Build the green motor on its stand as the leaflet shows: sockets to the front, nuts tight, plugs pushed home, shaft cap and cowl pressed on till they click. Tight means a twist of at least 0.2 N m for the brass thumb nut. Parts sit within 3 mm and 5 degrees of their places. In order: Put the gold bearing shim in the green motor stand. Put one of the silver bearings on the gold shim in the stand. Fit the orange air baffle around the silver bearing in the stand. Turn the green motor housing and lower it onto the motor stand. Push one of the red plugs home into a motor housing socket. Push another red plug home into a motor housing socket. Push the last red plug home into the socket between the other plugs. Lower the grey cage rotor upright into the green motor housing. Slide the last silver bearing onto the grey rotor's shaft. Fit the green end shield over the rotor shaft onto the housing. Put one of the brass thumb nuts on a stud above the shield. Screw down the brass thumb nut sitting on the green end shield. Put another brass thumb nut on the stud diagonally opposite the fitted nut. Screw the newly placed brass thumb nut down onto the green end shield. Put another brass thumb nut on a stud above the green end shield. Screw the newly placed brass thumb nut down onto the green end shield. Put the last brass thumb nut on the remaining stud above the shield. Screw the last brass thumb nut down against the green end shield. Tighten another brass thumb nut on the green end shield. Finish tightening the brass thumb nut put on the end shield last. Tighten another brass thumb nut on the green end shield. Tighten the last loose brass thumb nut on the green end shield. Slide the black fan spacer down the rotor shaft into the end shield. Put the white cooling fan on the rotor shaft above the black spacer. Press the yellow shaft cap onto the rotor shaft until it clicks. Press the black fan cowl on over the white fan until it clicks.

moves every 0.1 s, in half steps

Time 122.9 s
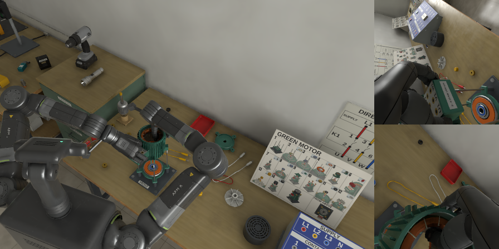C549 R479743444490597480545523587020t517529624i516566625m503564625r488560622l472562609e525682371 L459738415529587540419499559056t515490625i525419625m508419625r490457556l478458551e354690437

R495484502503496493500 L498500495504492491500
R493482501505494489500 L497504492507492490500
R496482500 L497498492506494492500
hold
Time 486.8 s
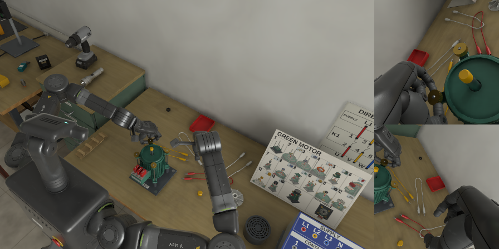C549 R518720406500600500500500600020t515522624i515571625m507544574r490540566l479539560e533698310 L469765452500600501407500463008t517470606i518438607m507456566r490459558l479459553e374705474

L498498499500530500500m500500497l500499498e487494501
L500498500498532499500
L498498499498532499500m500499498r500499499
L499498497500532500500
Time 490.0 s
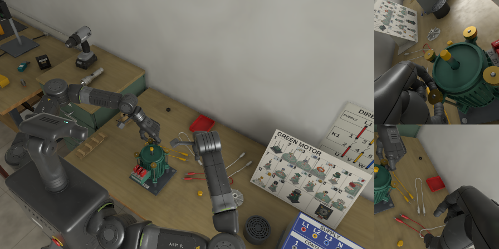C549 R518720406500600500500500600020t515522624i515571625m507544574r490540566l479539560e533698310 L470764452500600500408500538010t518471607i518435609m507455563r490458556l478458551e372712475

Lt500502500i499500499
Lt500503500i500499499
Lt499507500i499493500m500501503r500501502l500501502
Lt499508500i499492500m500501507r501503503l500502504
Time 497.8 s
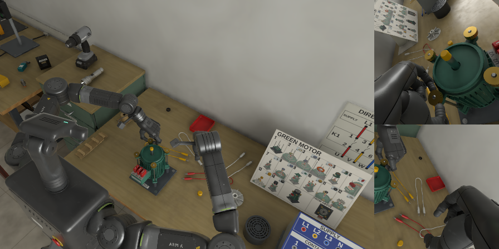C549 R519720406500600500500500600020t515522624i515571625m507544574r490540566l479539560e533698310 L470765452500600500408500538013t519473607i518435608m507455563r490457556l478459551e372710475

Lt498508500m500502507r500502506l500501503
Lt498505499i499495499m500502507r500501504l501503504
Lt499500500m500500506r500503504l501501505
Lt500498500m499499505r500502504
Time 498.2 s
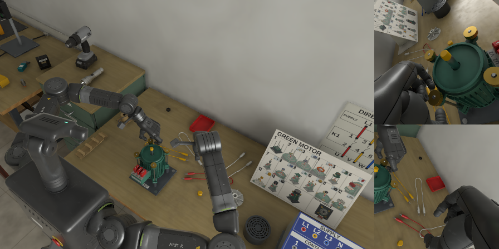C549 R519720406500600500500500600020t515522624i515571625m507544574r490540566l479539560e533698310 L470765452500600500408500538022t517479606i517428607m507457570r490459561l479461555e372710475

Ll500500503
hold
Lm500500501r500500502l500500502
hold
L496498498500486500500l501500501
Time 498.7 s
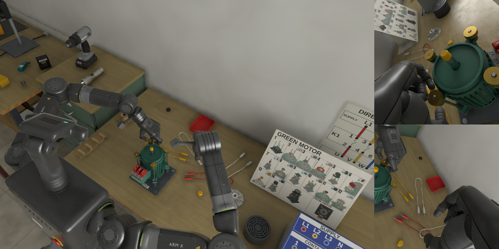C549 R519720406500600500500500600020t515522624i515571625m507544574r490540566l479539560e533698310 L470765452500600500408500538021t517478607i517428607m506456574r490461565l478461559e372710475

L496498500500458500500r500499501e493464497
L496498500500436500500
L496496500501428498500
L496498498501426498500
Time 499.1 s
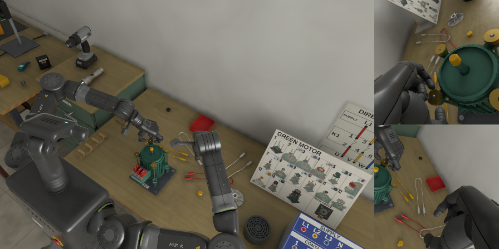C549 R518720406500600500500500600020t515522624i515571625m507544574r490540566l479539560e533698310 L469765452499600500400499500021t517478607i517428607m506456574r490460566l479461560e371702474

L496498498500426500500
L498496499500438500500
L500496500501466498500
hold
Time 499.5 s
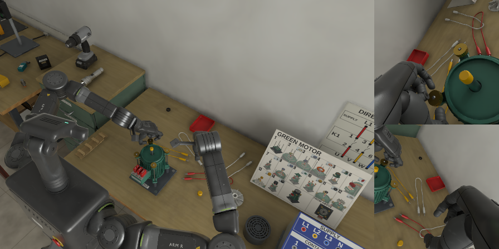C549 R519720406500600500500500600020t515522624i515571625m507544574r490540566l479539560e533698310 L470764452500600500408500460021t517478607i517428607m506456574r490460566l479461560e375699473

hold
L496498500
hold
Lt500498500i500502500
Lt500495500i500505501
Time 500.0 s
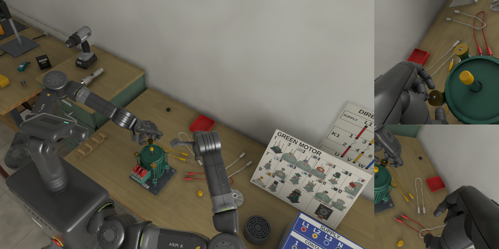C549 R518720406500600500500500600020t515522624i515571625m507544574r490540566l479539560e533698310 L469764452500600500408500460020t517478607i517429607m506456574r490460566l479461560e375699473

hold
Li500505500
Li501506500
Lt500503500i501506500
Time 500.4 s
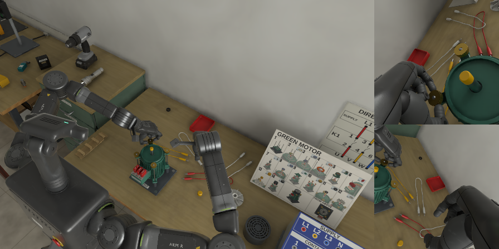C549 R519720406500600500500500600020t515522624i515571625m507544574r490540566l479539560e533698310 L469764452500600500408500460013t517473607i517435608m506456574r490460566l479461560e375699473

Li501505500
Lt500497498i500504497
Lt501485494i502513492m500500497r500500498l500500498
Lt503476489i505520486r500500497l500500497
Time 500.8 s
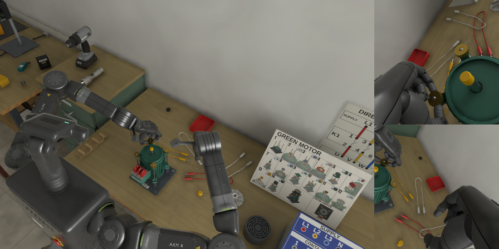C549 R519720406500600500500500600020t515522624i515571625m507544574r490540566l479539560e533698310 L470765452500600500408500460010t517473606i518438607m506457573r490460566l479461559e375699473

Lt503475488i505522485m500500497l501500497
Lt504475488i506524485m500500497r500500497l501499497
Lt504475487i505524485m500500497r500500497
Lm500500497l500500498
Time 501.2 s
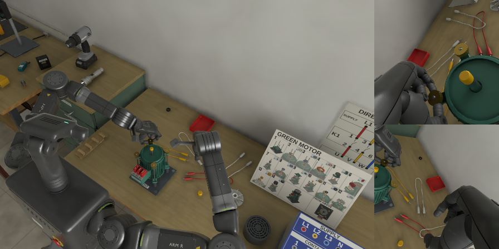C549 R518720406500600500500500600020t515522624i515571625m507544574r490540566l479539560e533698310 L469765452500600500408500460008t517470606i518438607m506456569r490460562l479460556e375699473

Lm500500497r500500497l500500498
hold
Li505525483m500500497r500499497l500499498
hold
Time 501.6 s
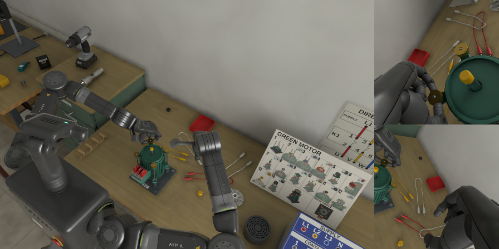C549 R518720406500600500500500600020t515522624i515571625m507544574r490540566l479539560e533698310 L469764452500600500408500460008t517470606i518438608m506456566r490460559l479460553e375699473

Lm500500497r500499498l500499498
L498498499500504500500
L498498499500516500500
L498498499500528500500t503476485m500499499r500499499l500499499
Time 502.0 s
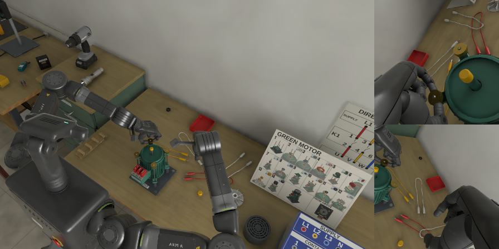C549 R518720406500600500500500600020t515522624i515571625m507544574r490540566l479539560e533698310 L469764452500600500406500465008t518470606i518438608m506456563r490459557l478459551e374700473

L498498499500532500500
L499498497500532500500
L499498497500532500500r499498499e493502501
L499498497500534500500
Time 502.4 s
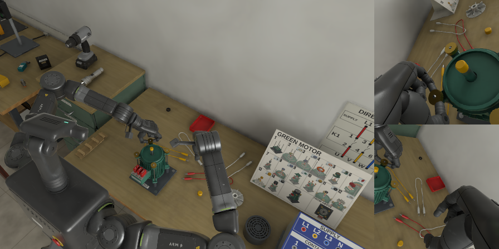C549 R518720407500600500500500600020t515522624i515571625m507544574r490540566l479539560e533698310 L469764452500600501401500487008t521469606i518438608m506455562r490458556l478458551e372701473

L499498497500534500500
L500498496500528500500
L498498495500518500500
hold
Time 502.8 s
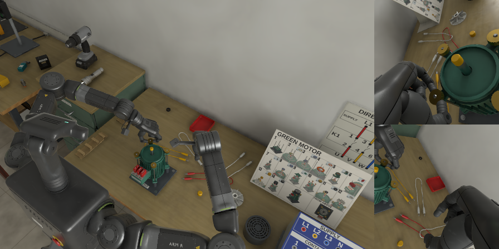C549 R518720407500600500500500600020t515522624i515571625m507544574r490540566l479539560e533698310 L470764453500600501400500505008t524469606i518438608m506455562r490457555l478458551e371702474

hold
Lt495477485
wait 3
L498498499500500500500
hold
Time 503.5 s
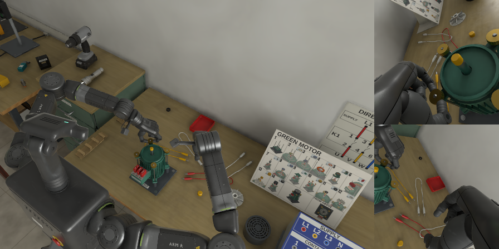C549 R518720406500600500500500600020t515522624i515571625m507544574r490540566l479539560e533698310 L470764453500600500400500505007t524469606i518438608m506455562r490457555l478458551e370702474

Lt494477485i506525482
hold
L498498499500500500500
hold
hold
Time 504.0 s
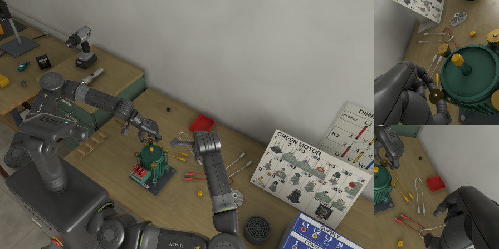C549 R518720406500600500500500600020t515522624i515571625m507544574r490540566l479539560e533698310 L470764453500600501400500504007t524469606i518438608m506455562r490457555l478458551e370702474

hold
Lt497481490i504521487
Lt497493497i501508497
Lt500501500i500501500
Li500499500
Lt499502499i500499499
Lt499502500i500498499
Lt498506501i500495499m500500502r500501501l500501501
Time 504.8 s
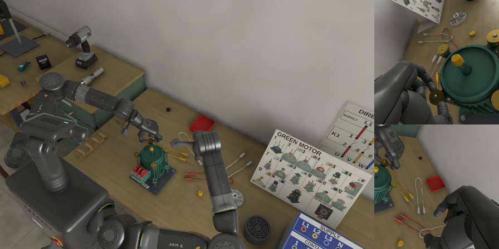C549 R519720406500600500500500600020t515522624i515571625m507544574r490540566l479539560e533698310 L470764453500600501400500505013t524472607i517435608m506455562r490457555l478458551e371702474

Lt495509501i499492499m500501506r500501502
Lt493507500i499494500m500502507r500502506l500501504
Lt495502499m500501507r500501504l501502506
Lt497498499m500500506r500502507
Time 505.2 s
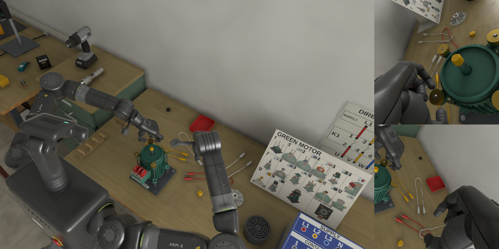C549 R519720406500600500500500600020t515522624i515571625m507544574r490540566l479539560e533698310 L470764453500600501400500505022t518480607i517428608m506457571r490459561l478460556e371703474

Li500501500r500501505l501500503
Lr500501504l500500502
hold
Lm500500501r500500501l500500501
L498494499l501500501
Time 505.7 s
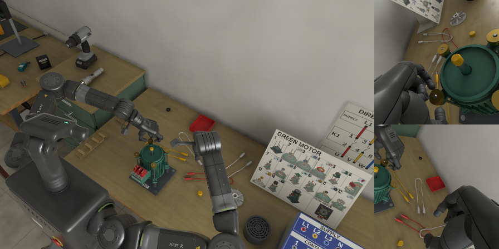C549 R519720406500600500500500600020t515522624i515571625m507544574r490540566l479539560e533698310 L470764453500600501400500505020t517478606i517429608m506457574r490460566l478460559e371703474

L497474497499502502500
L498450495
L499424493500496500500
L499410487500488500500e497448488
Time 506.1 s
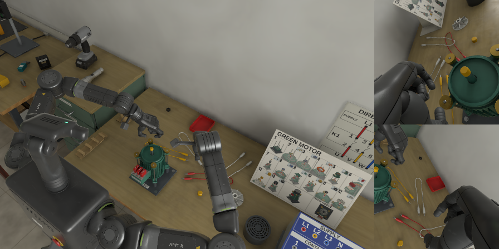C549 R519720406500600500500500600020t515522624i515571625m507544574r490540566l479539560e533698310 L470753452500600500400500503020t517478606i517429608m506457574r490460566l479460559e370699473

L503414464500482500500
L506432439500476500500
L511462417500474500500
L512490406500474500500
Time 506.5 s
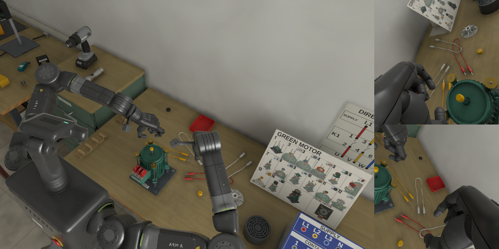C549 R518720406500600500500500600020t515522624i515571625m507544574r490540566l479539560e533698310 L472742438499600500401499486020t517478606i517429608m506457574r490460566l479460559e375687469

L511512402500474500500
L512528406500474500500e576466464
L510546421500474500500
L507560442500476500500
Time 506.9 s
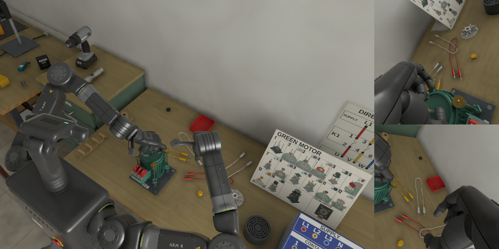C549 R519720406500600500500500600020t515522624i515571625m507544574r490540566l479539560e533698310 L475749420499600501405499468020t517478606i517429608m506457574r490460566l479460559e390680462

L501562468498484499500
L498552490
L496530500
hold
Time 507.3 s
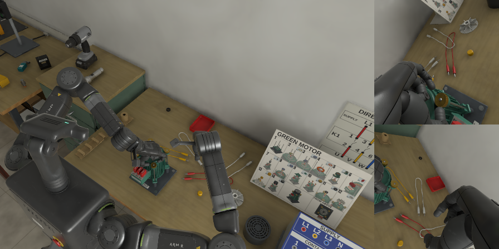C549 R518720406500600500500500600020t515522624i515571625m507544574r490540566l479539560e533698310 L475758418499600500407499464020t517478606i517429608m506457574r490460566l479460559e397685461

hold
hold
hold
hold
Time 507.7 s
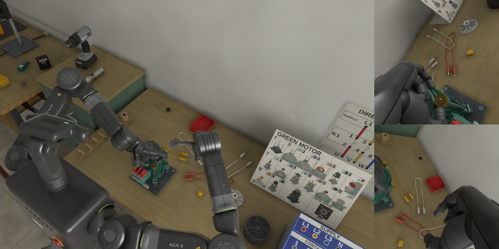C549 R519720406500600500500500600020t515522624i515571625m507544574r490540566l479539560e533698310 L475758418499600500407499464020t517478606i517429608m506457574r490460566l479460559e397685461

L498512504
L499526506501498498500e512512499
L500532504
L499526502
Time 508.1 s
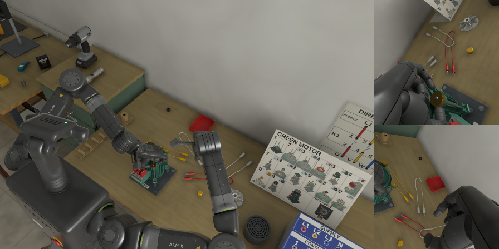C549 R518720406500600500500500600020t515522624i515571625m507544574r490540566l479539560e533698310 L476763419500600500407500463020t517478606i517429608m506457574r490460566l479460559e398687462

L498516499
hold
hold
hold
Lt501495500i501505500
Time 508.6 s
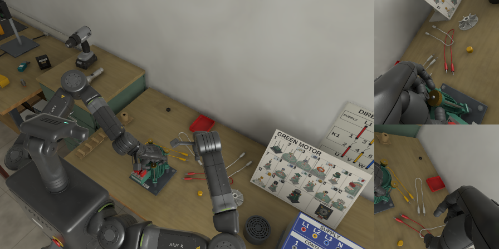C549 R518720406500600500500500600020t515522624i515571625m507544574r490540566l479539560e533698310 L476765419500600500407500463020t517478606i517429608m506457574r490460566l479460559e399688462

hold
Li501505500
Lt500498500i500505500
Lt499503500i500505500
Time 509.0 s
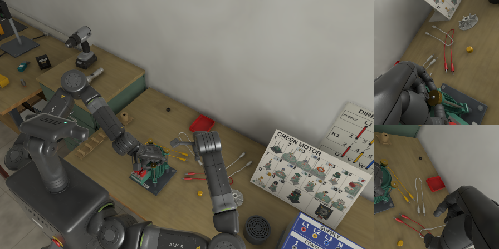C549 R518720406500600500500500600020t515522624i515571625m507544574r490540566l479539560e533698310 L476765419500600500407500463012t517473607i518436608m506457574r490460566l479460559e399688462

Li500505500
Lt500497499i501504498
Lt502484494i503513492m500500497r500499498l500500498
Lt503475489i505521486r500500497
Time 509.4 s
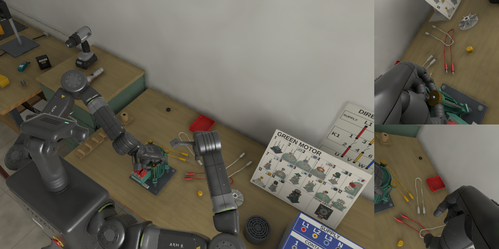C549 R519720406500600500500500600020t515522624i515571625m507544574r490540566l479539560e533698310 L476765419500600500407500463009t517472606i519438607m506457573r490459565l479460558e399688462

Lt503475487i505522484m500500497l501500497
Lt503474487i505524484m500500497r500500497
Lm500500497r500500497l501499498
Lm500500497l500500498
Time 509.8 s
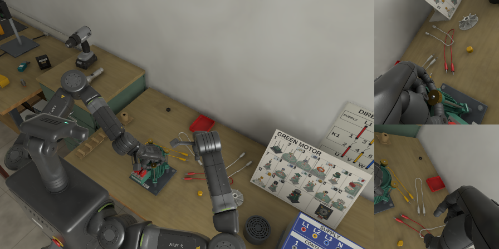C549 R518720406500600500500500600020t515522624i515571625m507544574r490540566l479539560e533698310 L475765419500600500407500463008t518470606i518438607m506457569r490460561l479460555e399688462

Lt503475486m500500497r500500497l500500498
hold
L499498502500508500500t503475485m500500497r500499497l500499498
L499498502500522500500
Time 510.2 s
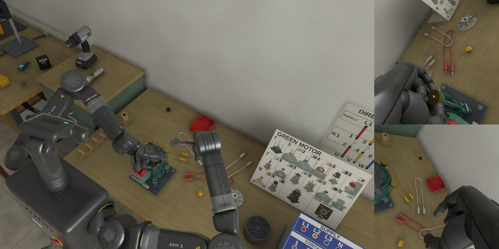C549 R518720406500600500500500600020t515522624i515571625m507544574r490540566l479539560e533698310 L475765419500600500406500467008t518470606i518438607m506457566r490459558l478459553e399688462

L499498502500534500500
L499498502500538500500m500499498r500499498l500499498
L499498502500538500500e478500510
L499498502500536500500
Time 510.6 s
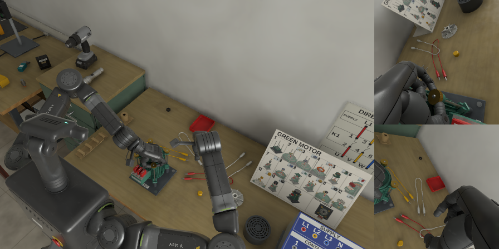C549 R518720406500600500500500600020t515522624i515571625m507544574r490540566l479539560e533698310 L476765419500600500400500492008t520470606i518438608m506456563r490458556l478458551e394689465

L498498499500530500500t500476485m500499499r499498499
hold
L497498501
hold
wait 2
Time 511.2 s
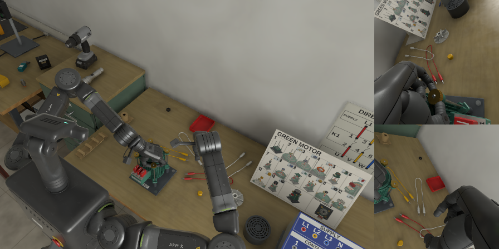C549 R519720406500600500500500600020t515522624i515571625m507544574r490540566l479539560e533698310 L476765419500600500400500502008t520470606i518438608m506455563r489457556l478458551e392689465

L498498499500516500500
L498498499500530500500e494492499
L498498499500536500500
L498498499500534500500
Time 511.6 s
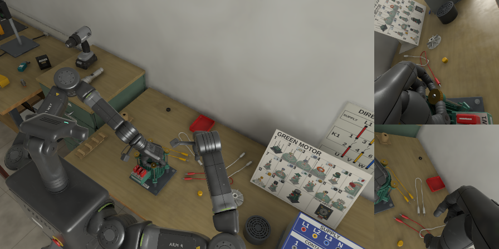C549 R518720406500600500500500600020t515522624i515571625m507544574r490540566l479539560e533698310 L476765419500600501402500518008t522469606i518438608m506455563r489457556l478458551e391689466

L498498499498522499500t497476485
L498498499498510499500
hold
hold
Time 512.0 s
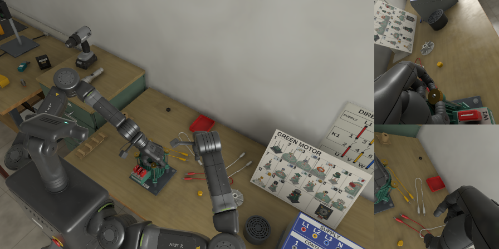C549 R518720406500600500500500600020t515522624i515571625m507544574r490540566l479539560e533698310 L476765419500600500404500528008t521469606i518437608m506455563r489457556l478458551e390690466

hold
Lt499482490i504521488
Lt499493497i502508497
Lt500501500i500501500
Li499499500
Lt499502499i499499499
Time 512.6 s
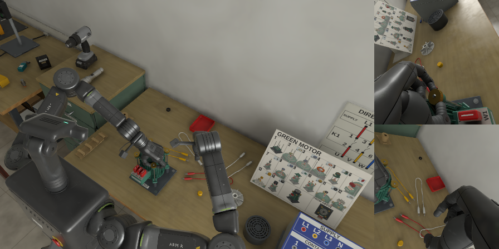C549 R518720406500600500500500600020t515522624i515571625m507544574r490540566l479539560e533698310 L476765419500600500404500528011t521471607i517435609m506455563r489457556l478458551e390690466

Lt499502500i500499499
Lt498505499i499495499m500501502r500501501l500501501
Lt497508501i499492499m500501505r500501502
Lt496507500i499494500m500500506r500502506l501502505
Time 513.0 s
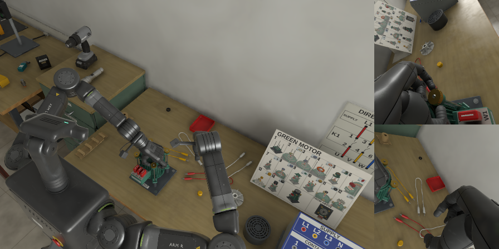C549 R519720406500600500500500600020t515522624i515571625m507544574r490540566l479539560e533698310 L476765419500600500404500528021t519478607i517429607m506456566r490458557l478459552e390690466

Lt498502500m500500506r500501504l501501504
Lt499499499m500500506r501503504l501502504
Li500501500m500501505r500501505l501501504
Ll500500504
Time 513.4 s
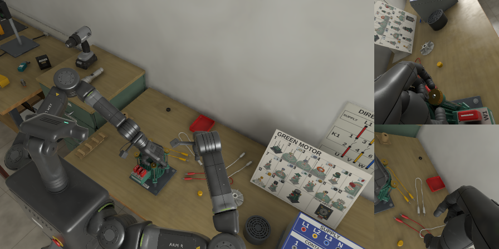C549 R519720406500600500500500600020t515522624i515571625m507544574r490540566l479539560e533698310 L476765419500600500404500528021t517478606i517428608m506456573r490460564l479461558e390690466

hold
Lm500500501l500500501
L497498501500496500500r500500501
L496498500500476500500
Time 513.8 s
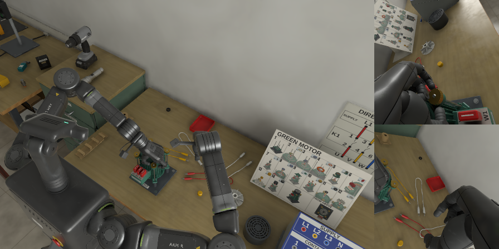C549 R519720406500600500500500600020t515522624i515571625m507544574r490540566l479539560e533698310 L476765419500600500403500525021t517478606i517429608m506457574r490460566l478461559e390690466

L496498498500454500500
L496496498500442500500
L496496498501438498500
L496498498501438498500
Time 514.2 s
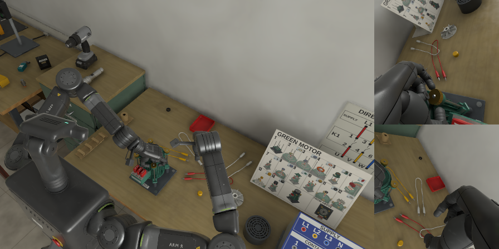C549 R518720406500600500500500600020t515522624i515571625m507544574r490540566l479539560e533698310 L475765419500600500401500485021t517478606i517429608m506456574r490460566l478461559e394688464

L497498497500442500500e542490475
L496498498500462500500
hold
hold
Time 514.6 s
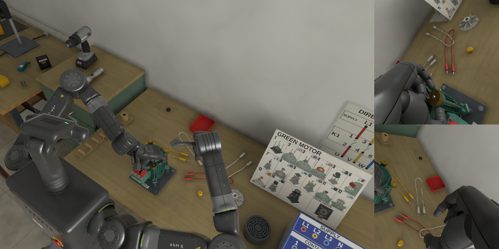C549 R519720406500600500500500600020t515522624i515571625m507544574r490540566l479539560e533698310 L475765419501600500407501463021t517478606i517429608m506456574r490460566l478461559e399687461

hold
Lt500495500i501505500
hold
Li501505500
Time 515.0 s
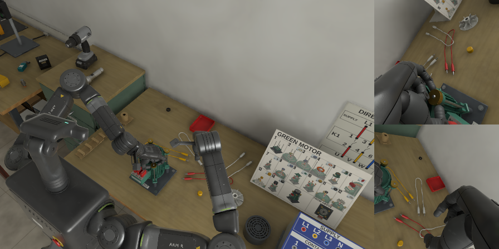C549 R518720406500600500500500600020t515522624i515571625m507544574r490540566l479539560e533698310 L475765419500600500407500463015t517474606i518433608m506456574r490460566l478461559e399687461

L498498499t500498500i500505500
Lt500498500i500505500
Lt500498500i500505500
Lt500497499i501505498r500500499
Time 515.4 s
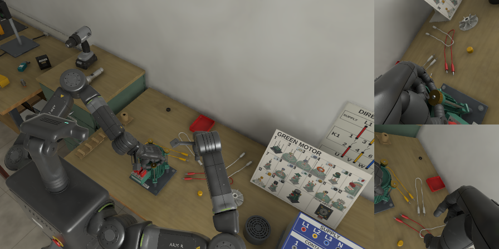C549 R519720406500600500500500600020t515522624i515571625m507544574r490540566l479539560e533698310 L475765419500600500407500463011t517473606i518437608m506457574r490460566l478461559e399687461

Lt501487494i503514492m500500497r500500498l501499498
Lt503477488i505521485r500500497
Lt503476487i505523484m500500497r500500497l501499497
Lt502474486i505524484m500500497r500500497
Lt502475487i505524485m500500497r500500497l500500498
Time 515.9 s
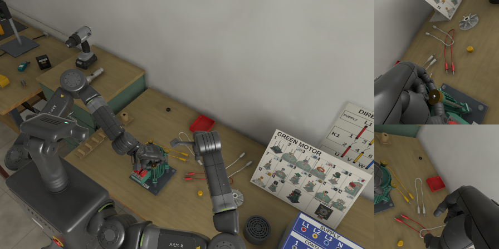C549 R518720406500600500500500600020t515522624i515571625m507544574r490540566l479539560e533698310 L475765419500600500407500463008t518470605i518438607m506456570r490460562l479460556e399687461

Lm500500497r500500497l500500498
Lm500500497l500500498
Li505525484m500500497r500499497l500499498
L498498499500508500500
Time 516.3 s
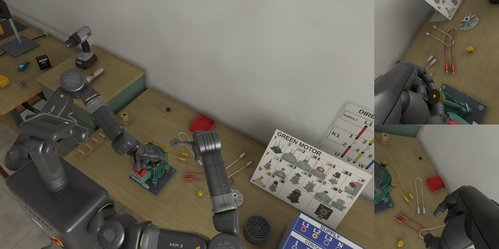C549 R518720406500600500500500600020t515522624i515571625m507544574r490540566l479539560e533698310 L475765419500600500407501463008t518470606i518438608m506456567r490460559l479460554e399687461

L498498499500522500500t502475485i505525483m500500497r500499498l500499498
L498498499500534500500
L500498500500538500500m500499498r500499498l500499498
L499498497500538500500
